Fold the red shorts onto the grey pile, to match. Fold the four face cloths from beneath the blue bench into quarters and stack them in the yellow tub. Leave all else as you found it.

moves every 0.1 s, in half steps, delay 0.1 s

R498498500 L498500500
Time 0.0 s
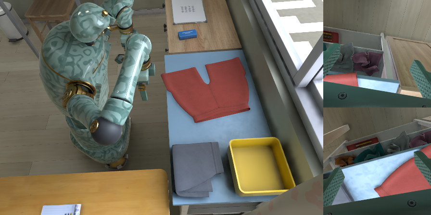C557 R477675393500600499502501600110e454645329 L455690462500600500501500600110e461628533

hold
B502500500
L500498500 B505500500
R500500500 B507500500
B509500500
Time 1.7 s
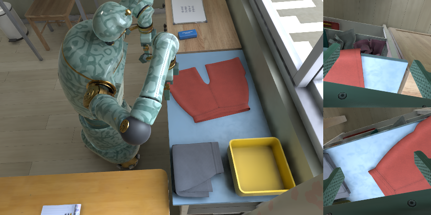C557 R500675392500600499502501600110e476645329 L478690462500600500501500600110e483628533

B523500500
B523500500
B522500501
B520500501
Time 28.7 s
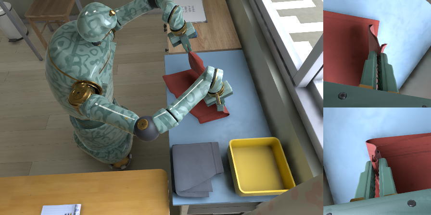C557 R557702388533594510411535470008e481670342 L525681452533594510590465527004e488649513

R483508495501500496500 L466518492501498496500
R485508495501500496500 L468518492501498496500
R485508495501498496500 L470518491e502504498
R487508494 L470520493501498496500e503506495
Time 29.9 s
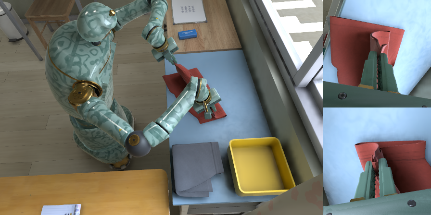C557 R548709385541590513415543469008e473675331 L508696447541590513585457529004e488650511

R491512498501500496500 L481530497501498496500
R491514498501498496500 L483530497
R491512498 L483528497499498496500
R495506497500500498500 L489518498
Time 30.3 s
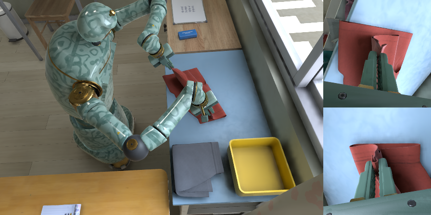C557 R546712385544589514417546469008e471678328 L505702446544589514584454530004e489652509

hold
hold
hold
R507490503498500502500 L516476507500502502500e499502508
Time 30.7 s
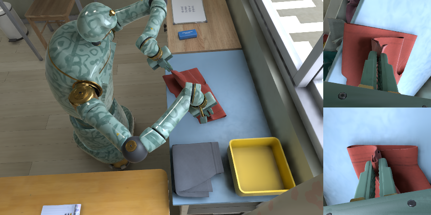C557 R546713384544588514417547469008e470678327 L503705445545588514583453531004e490652509

R513480506499502504500 L533456512501502506500e498498521
R518474507499502506500 L544446516499502508500e496494521
R517472505499502506500 L543446514499502506500e495492517
R517474505497502507500 L541446515499502504500
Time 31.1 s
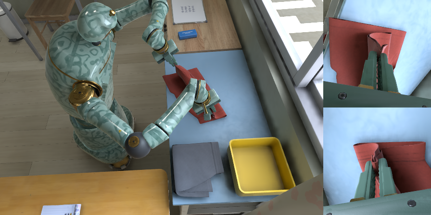C557 R549709385541590514415543469008e473676330 L510697448541590513585457530004e489652512

R520474507497502507500 L543448514499502504500
R522478508497502507500 L552452517499504506500
R528482509499502506500 L562460517499504506500
R530484511499502506500 L568464518499502506500
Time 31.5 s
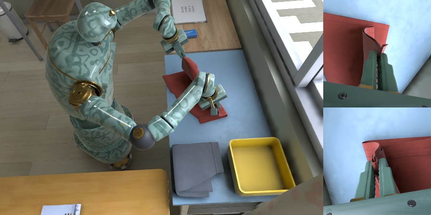C557 R553704387536592512413538469008e478672336 L521686451536592512588462528004e488651514

R530484511497502505500 L570464518499502506500
R528482511497502505497 L568464518499502504500
R528484509499502506500 L564468517499502504500e506512477
L539488511
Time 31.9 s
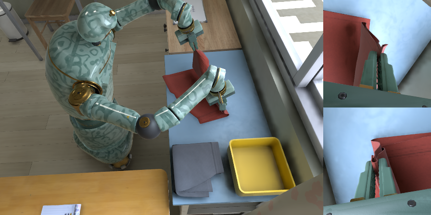C557 R560701389532594510411534470008e483670345 L535679455532594510590467527004e489651511

R502498502 L511508504
R493504497500500498500 L494518499
R493504497499500496500 L487522498499500496500
R489508496501500496500 L477528494501498496500
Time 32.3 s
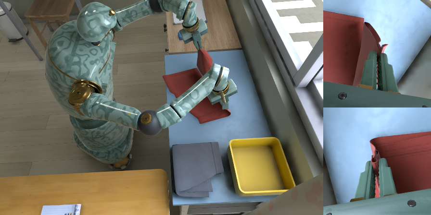C557 R561702389531594510410533470008e484669348 L538681456531594510590467527004e490654510

R483512495501498494500 L464530490501498494500
R478514492501498494500 L455532488501498494500
R479514494501498494500 L455534488501498494500
R479514496503498493500 L455536490501496496500
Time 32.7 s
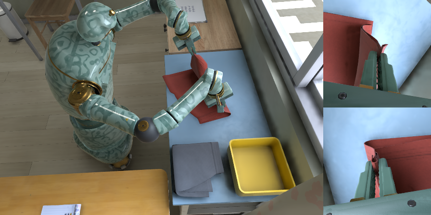C557 R558704388535593511412537470008e481671343 L531688454536593511588462528004e490656514

R481514495503498493500 L458534491501498496500
R487508496 L472520493
R494502499
L498498500500498500500
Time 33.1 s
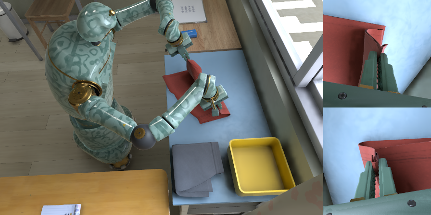C557 R555707387539591512414541469008e478674337 L524694452538592512587460529004e490657515

hold
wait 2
R498498500
R496500499 L496502499
R491504498500500498500 L483514495501500496500
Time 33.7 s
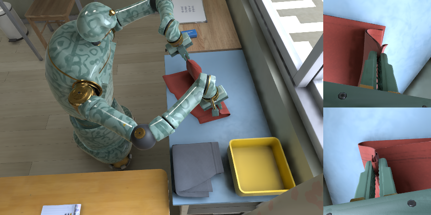C557 R555707387538591512414540469008e478674337 L524694452538592512587460529004e490656515

R487510496501500496500 L472526493501500494500e504512499
R485512497501498494500 L466530492501498494500
R485512495501498494500 L466530494
R485512497501500494500 L466530492501498496500
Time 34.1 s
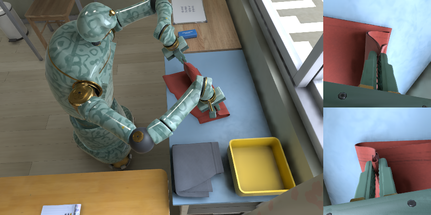C557 R553709386541590513415543469008e476676334 L520698451541590513585457529004e491658515

R485514495501500496500 L466530492501498496500
R485514495501498496500 L466530492501498494500
R485512495501498496500 L466530494501498496500
R485512497501498496500 L470528493501498496500
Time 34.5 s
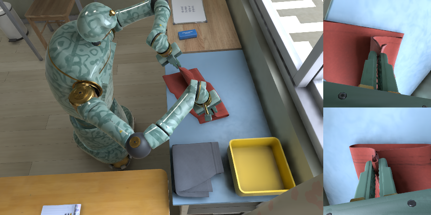C557 R550712385544589514417546469008e473678330 L513705449544589514583453530004e491658513

R489512496501500496500 L474528493
R489512496501500496500 L474528493499498496500e504510489
R489512498 L475526494e504510487
R489512498499500496500 L475526494501498496500e503506485
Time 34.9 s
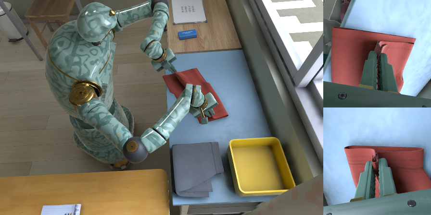C557 R547715385547587515419549469008e470680327 L507711448547587515582451531004e491659511

R489514496499498496500 L475528494e503506481
R489512494501498496500 L475526494501500496500e503506481
R489510496 L477522496
R494506499500500498500 L486514499502498498500
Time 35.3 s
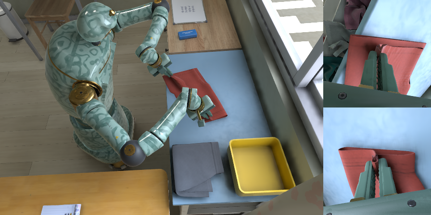C557 R545718384549586516420551468008e468682325 L503717446549586515580449532004e492661507

hold
R500498498 L498498500500500500500
hold
hold
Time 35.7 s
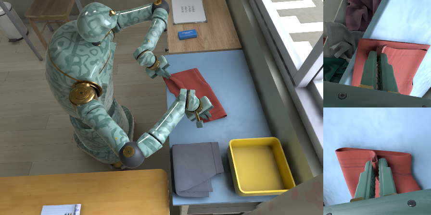C557 R544718384549585516421552468008e467683324 L501719446550585516579448532004e492661506

hold
R498498498500502498526 L496496501500500500530
R495496497 L494496499
R493494497500500500500 L494494499
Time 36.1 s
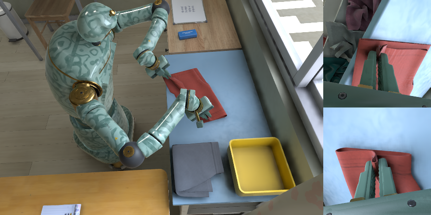C557 R544718384550585516421552468013e467683324 L501719446550585515579448531019e492661506

R491502498 L493494497
R491500498 L493494497
R487498498 L489494496
R486496499 L487494496
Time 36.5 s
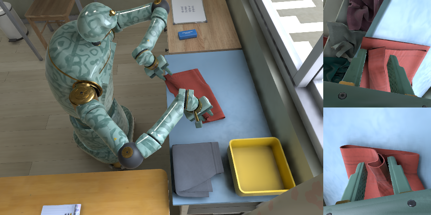C557 R543717383550585516421552468033e466683323 L500718445550585515579448532034e492659505

R485494497 L487494496
R483490495 L483490497
R479486494 L481486495
R477482494 L479484494
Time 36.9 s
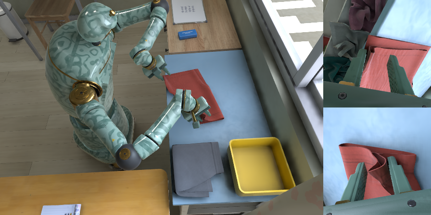C557 R540717382550585516421552468034e464682322 L497716445550585515579448532034e491657503

R476482492e483484487 L479484494
R477484494 L479484494
R477482494 L481482495
R483472497499502506500 L489472498501502506500
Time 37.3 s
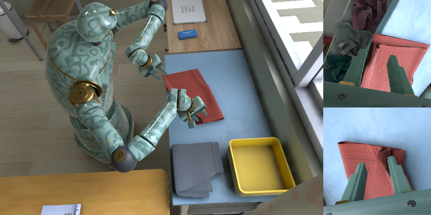C557 R536713381550585516421552468034e461679319 L493713443550585515579448532034e490652501

R489458498498502513500 L500460500498504513500e498494521
R494450499497502515500 L507452503497504517500e499498531
R494452499497502515500 L509454504499504514500
R496470499 L504470501499502508500
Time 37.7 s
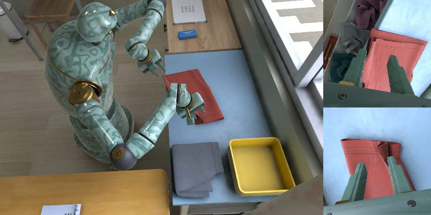C557 R533706380544589514417546468034e462675320 L492706443544589514584454530034e489650504

R496488501 L500488500
R498498500
hold
hold
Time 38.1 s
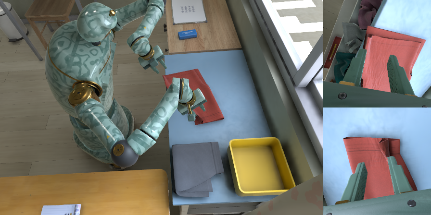C557 R533702380541590513415543469034e463672321 L493702443540591513586458530034e488649506

hold
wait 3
R514508501500502500492
R529516505
R538522507500500502492
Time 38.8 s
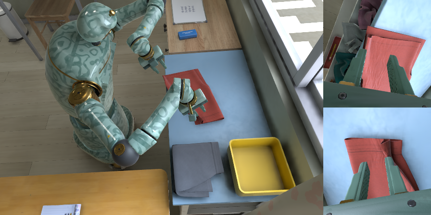C557 R535703380541590513415543469026e464672322 L493702443541590513585457530034e488649506

R538520507
R538518507500500500492
R534518506500500498500
R521526504500500498496
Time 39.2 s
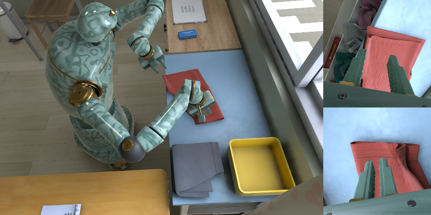C557 R543708382540591513415542469009e469675326 L493702443541590513585457530034e488649506

R506534501
R500536500
R496534501
R487522498
